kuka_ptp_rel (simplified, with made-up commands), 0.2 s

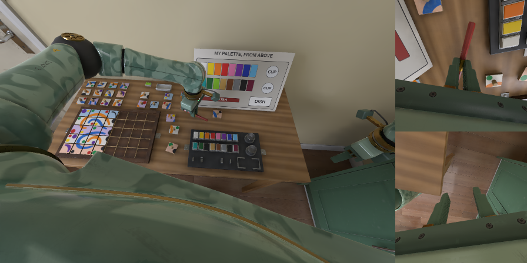R joints 74 71 -88 104 104 -89 21, 421 -397 106, 0 -1 -100, 64 -77 1, 44. L joints 80 32 -103 92 99 -83 -13, 469 153 50, 0 0 -100, -98 18 0, 9. Torso joints 366. Base. Camera 118 20 583, 44 15 -88, 31 -95 0

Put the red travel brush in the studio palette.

R: PTP_REL {A1 -0.08, A2 -0.09, A3 -0.02, A4 -0.14, A5 -0.06, A6 0.10, A7 -0.09}
L: PTP_REL {A1 1.50, A2 -1.06, A3 -1.95, A4 7.20, A5 -1.04, A6 -0.83, A7 13.60}
L: GRIP(0.0)
